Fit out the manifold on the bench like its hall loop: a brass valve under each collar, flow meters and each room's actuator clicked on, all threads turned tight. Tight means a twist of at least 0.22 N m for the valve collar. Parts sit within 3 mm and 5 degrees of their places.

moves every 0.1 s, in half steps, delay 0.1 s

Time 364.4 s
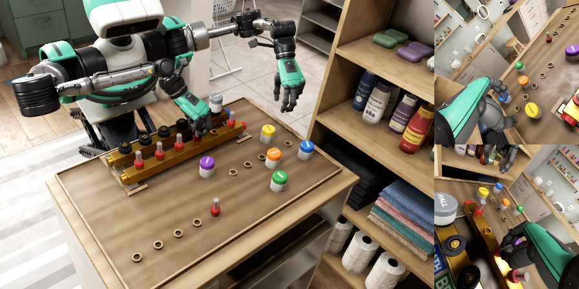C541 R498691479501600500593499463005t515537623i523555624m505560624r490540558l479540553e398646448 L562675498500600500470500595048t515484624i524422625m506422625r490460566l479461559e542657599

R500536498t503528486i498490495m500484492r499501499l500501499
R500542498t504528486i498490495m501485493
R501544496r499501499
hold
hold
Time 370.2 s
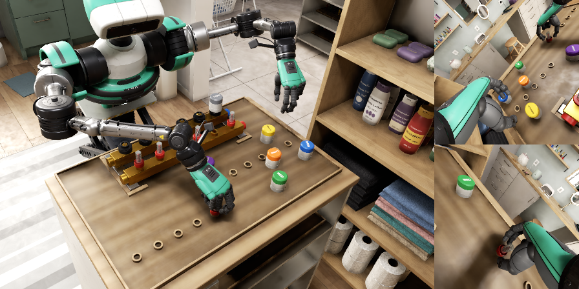C541 R513705419500600500585500447032t515523624i523571625m507570625r490540566l478539560e408661447 L562675497500600500470500595048t515484624i524422625m506422625r490460566l479461559e542657599

Rt500498500i500502500m499500500
Rt500503499i500501500m499497498r500500499l501500499
R498504502t500505498i500501499m500496498r500500498l501500498
Rt501510498i500494499m500492498r500500497l501500497
Rt500509498m500492498
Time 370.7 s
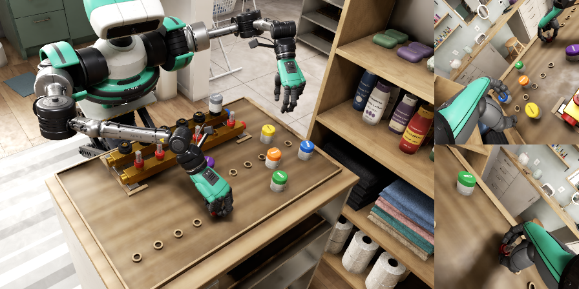C541 R513707419500600500585500448022t516529623i523566625m506567625r490540565l479539558e408661446 L563675497500600500470500595048t515484624i524422625m506422625r490460566l479461559e542657599

Rt500509498m500491498r500501498l500501498
Rt500510497i499496499m500490497
Rt501512497i499495499m500489497r500501499
Rt501513496m499488496r500500499l500500499
Rt501514496i499494499
R499490506500498500500t501515495i499494498m499487495r500500499
R497468512500494500500t501516495i499493498
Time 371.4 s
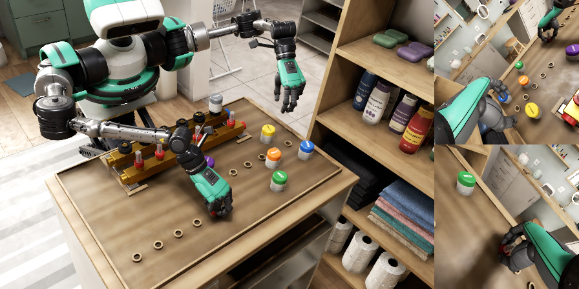C541 R513707419500600500585500448020t516530624i523564625m506567626r490541561l478540556e408661446 L563675497500600500470500595048t515484624i524422625m506422625r490460566l479461559e542657599

R497450534500488500500t501517495
R496442567500480500500t501519494i499492498m500486495r500500499l500500499
R496448593500472500500t500518494i499493498m500486495r500501498
R496456603500470500500t500519493l500501498e483470502
R496466605500470500500t500521493i499492498m500484494
